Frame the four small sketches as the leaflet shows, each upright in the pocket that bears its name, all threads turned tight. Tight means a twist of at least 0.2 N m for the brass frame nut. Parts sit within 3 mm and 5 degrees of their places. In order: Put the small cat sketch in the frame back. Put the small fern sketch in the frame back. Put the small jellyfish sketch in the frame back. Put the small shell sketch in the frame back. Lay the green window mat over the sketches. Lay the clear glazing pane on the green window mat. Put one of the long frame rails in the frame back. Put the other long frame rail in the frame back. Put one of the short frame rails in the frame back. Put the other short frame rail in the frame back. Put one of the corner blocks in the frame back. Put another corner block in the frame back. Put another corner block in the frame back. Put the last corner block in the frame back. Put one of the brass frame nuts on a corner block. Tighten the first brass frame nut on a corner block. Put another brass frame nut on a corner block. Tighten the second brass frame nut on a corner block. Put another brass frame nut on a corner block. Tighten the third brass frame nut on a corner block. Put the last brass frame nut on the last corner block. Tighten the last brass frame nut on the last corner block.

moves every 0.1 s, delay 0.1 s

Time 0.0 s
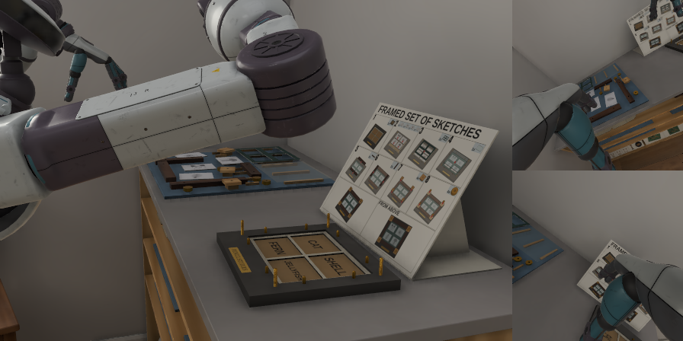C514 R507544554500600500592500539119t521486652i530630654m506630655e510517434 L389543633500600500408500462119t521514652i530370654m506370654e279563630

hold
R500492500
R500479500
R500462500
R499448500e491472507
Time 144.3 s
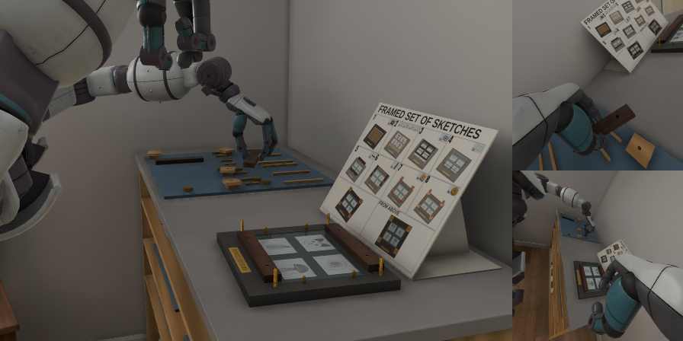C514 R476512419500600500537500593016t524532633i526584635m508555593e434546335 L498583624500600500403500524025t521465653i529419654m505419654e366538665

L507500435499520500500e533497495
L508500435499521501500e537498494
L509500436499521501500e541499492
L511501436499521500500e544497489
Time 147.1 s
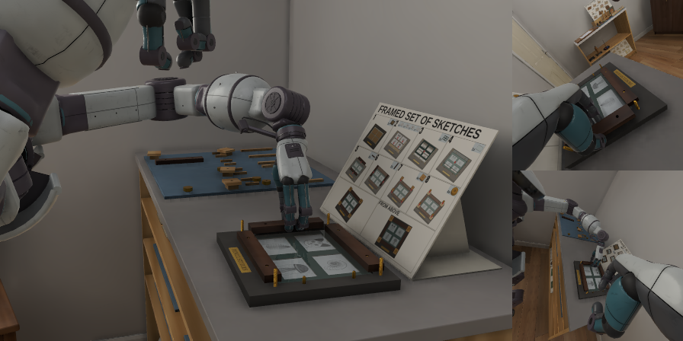C514 R476512419500600500537500593016t524532633i526584635m508555593e435546335 L517596527500600499478501597025t521465653i529419654m505419654e437546635

L500504500
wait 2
Lt500490498i500507498m500503499
Lt500497500i500502500m500501500
Lt500501500i500499500m500499500
L500501500
Lt500501500i500499500m500499500
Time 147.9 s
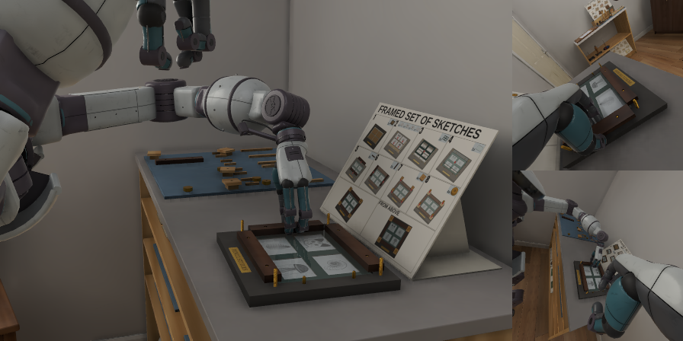C514 R476512419500600500537500593016t524532633i526584635m508555593e435546335 L517597527500600499478501597029t521466653i529418655m505418654e437547635

Li500499500m500499500
Lt500503500i500496500m500496500
Lt500506500i500493500m500494500
Lt500505500i500493500
Li500494500
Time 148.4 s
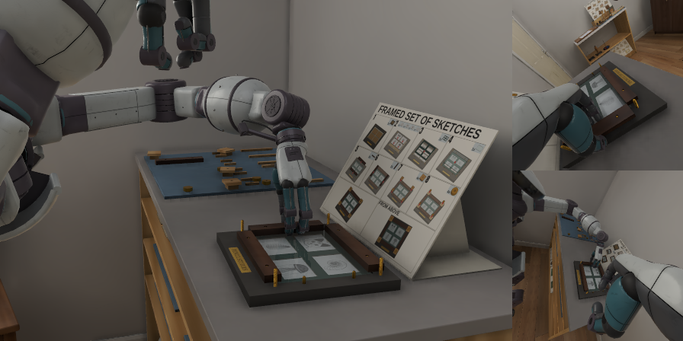C514 R476512419500600500537500593016t524532633i526584635m508555593e435546335 L517597527500600499478501597038t521471653i529413655m505413654e437547635

Li501496500
hold
L500497500i501499500
L500486500e500489499
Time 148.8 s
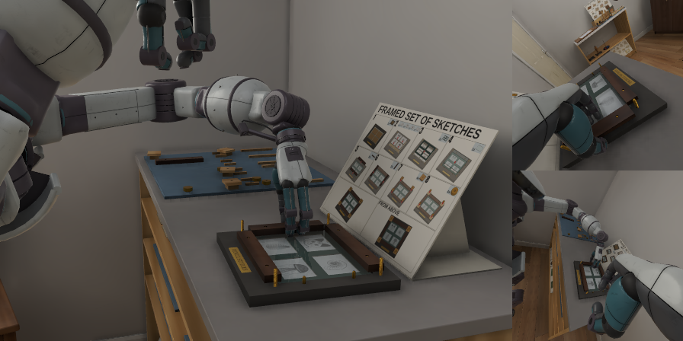C514 R476512419500600500537500593016t524532633i526584635m508555593e435546335 L517597527500600499478501597042t521472653i530409654m505412654e437547635

L498475504500497500500t501501500i500501500m500499500
L492466517500490500500i499502500
L485467533500483500500e466477526
L479478547500476500500t500501500e451475534
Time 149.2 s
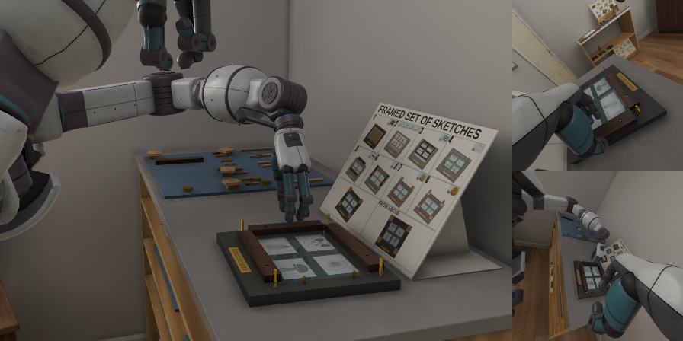C514 R476512419500600500537500593016t524532633i526584635m508555593e434546335 L515586532500600499468501595043t521473653i530410654m505411654e429538641

L475492554500472500500
L474498556500470500500
L474500556500470500500e437491530
L475500555500470500500e440491524
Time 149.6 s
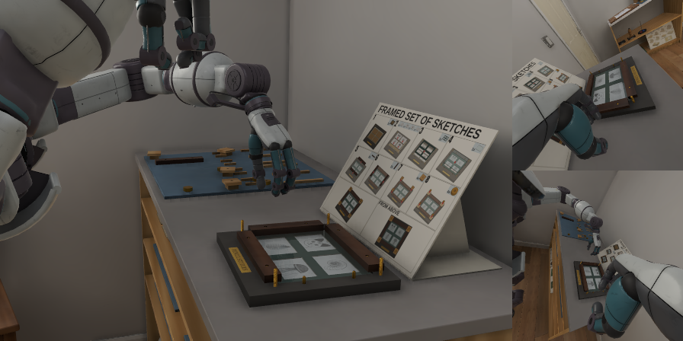C514 R476512420500600500537500593016t524532633i526584635m508555593e434546335 L504583555501600499432501573043t521474653i529410654m505411654e403532656

L475499555501470500500e441496521
L474499556501470501500e444501517
L474500556501470501500e445501514
L474500556501470500500e448503510
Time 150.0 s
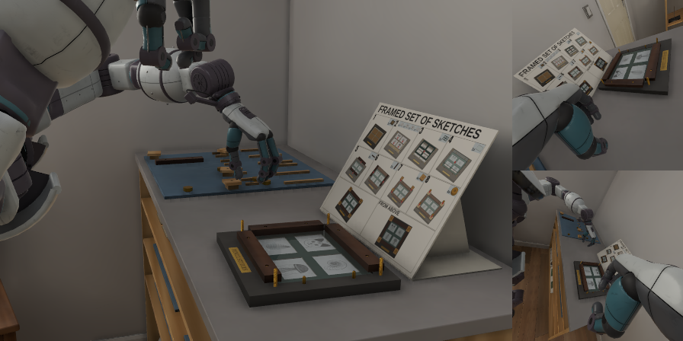C514 R476512419500600500537500593016t524532633i526584635m508555593e434546335 L492583579500600499407501536043t521474653i529410654m505411654e377532663

L474499555501471500500e450506508
L474500556501471501500e455508505
L475500556501470501500e459508503
L475500556501470501500e463508501
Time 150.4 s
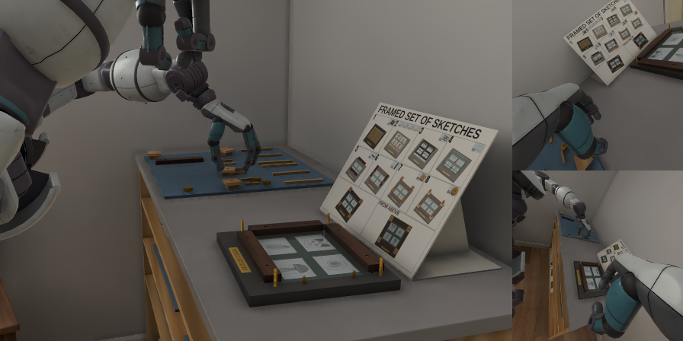C514 R476512419500600500537500593016t524532633i526584635m508555593e434546335 L481583602501600499400501493043t521474653i529410654m505411654e356536666

L475499556501470501500e466507500
L474500556501470501500e470509499
L474500556501470501500e473508498
L474501556501470501500e478506497
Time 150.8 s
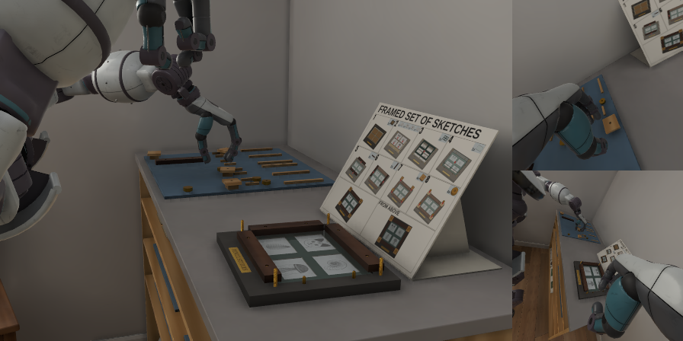C514 R476512419500600500537500593016t524532633i526584635m508555593e434546335 L470582626501600498413500450043t521474653i529410654m505411654e341540665

L475500556502470502500
L474500556502470502500
L474500556501470501500
L475500556501470501500
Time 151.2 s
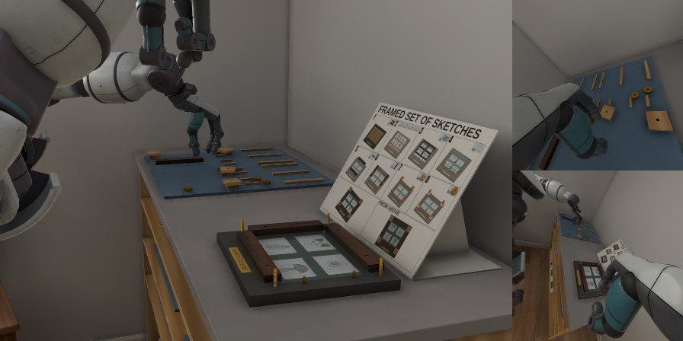C514 R476512419500600500537500593016t524532633i526584635m508555593e434546335 L459583650501600499444500417043t521474653i529410654m505411654e332543664

L474500556501470502500
L475500556501470502500
L475500556501470502500e499499499
L475501555501470501500e501498499
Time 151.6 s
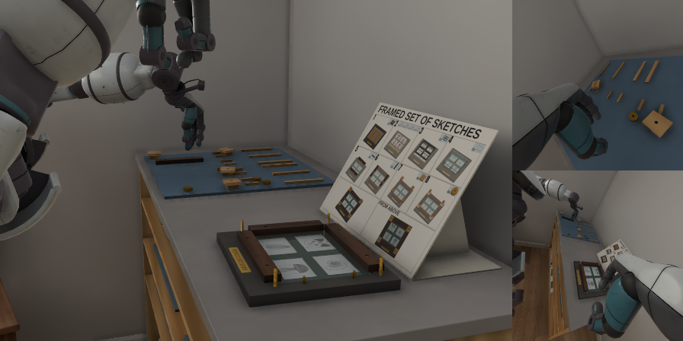C514 R476512419500600500537500593016t524532633i526584635m508555593e434546335 L447583674501600498486499401043t521474653i529410654m505411654e329544663

L476503552501471501500e503499499
L480512543501477502500e504501501
L487520531501484502500
L493525517501491501500
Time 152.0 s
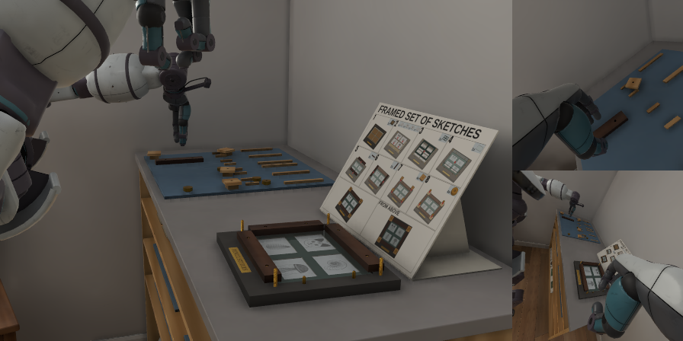C514 R476512419500600500537500593016t524532633i526584635m508555593e434546335 L438586695502600499523498403043t521474653i529410654m505411654e329545663

L497524507501496501500
L499514501
hold
hold
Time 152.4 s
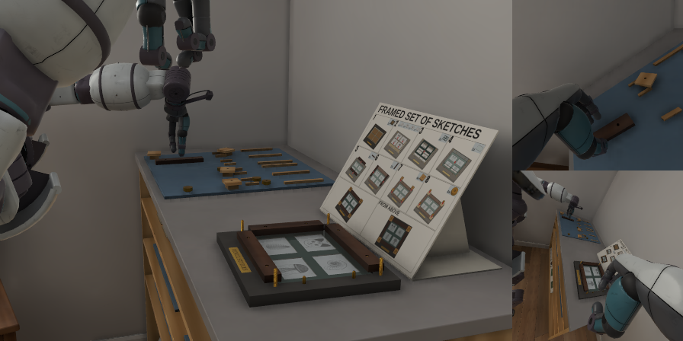C514 R476512419500600500537500593016t524532633i526584635m508555593e434546335 L436594698501600499529499404043t521474653i529410654m505411654e329546663

hold
L500502500
L500509500
L500515500
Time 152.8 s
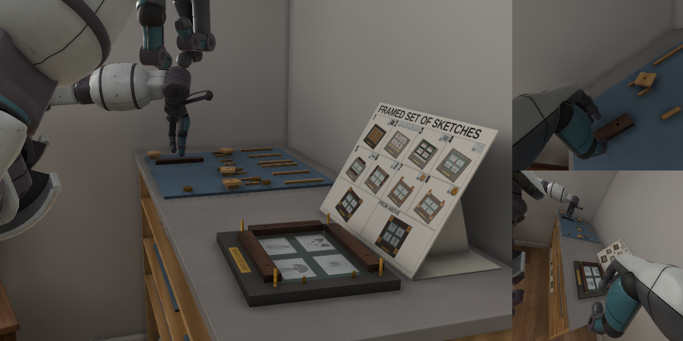C514 R476512419500600500537500593016t524532633i526584635m508555593e434546335 L436594698501600500529499404043t521474653i529410654m505411654e329546663

L500517500
L500515500
L500509500
L500503500t500498500i500502500m500502500
